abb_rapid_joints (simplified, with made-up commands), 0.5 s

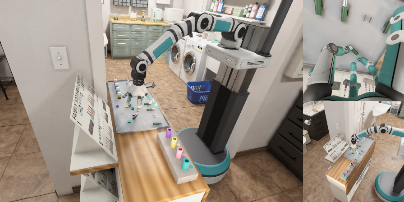R joints -11 75 50 1 55 -35, 753 140 77, -1 2 -100, 70 71 1, 40, tips 0 -28 147, 112 -36 129, 16 22 147, -16 23 147, -113 -37 129. Torso joints 870. Base. Camera 1023 910 632, -36 -77 -53, -93 37 9
MoveAbsJ [-11.0,75.3,49.6,1.3,55.3,-34.9], v10, fine, tool0;
g_MoveTo 39.6;
Set_thumb [0.0,-27.9,146.5];
Set_index [112.3,-36.4,129.3];
Set_middle [16.0,22.3,147.0];
Set_ring [-16.4,22.6,146.7];
Set_little [-112.7,-36.8,128.9];
Set_torso [870.4];
Set_base [0.0,0.0,0.0];

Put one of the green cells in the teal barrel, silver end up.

MoveAbsJ [-10.9,77.7,47.6,0.0,54.4,-37.8], v40, fine, tool0;
g_MoveTo 39.4;
Set_thumb [0.0,-28.0,146.5];
Set_index [112.4,-36.4,129.2];
Set_middle [16.1,22.6,147.0];
Set_ring [-16.2,22.2,147.0];
Set_little [-112.6,-37.1,129.0];
Set_base [-0.1,0.0,0.0];
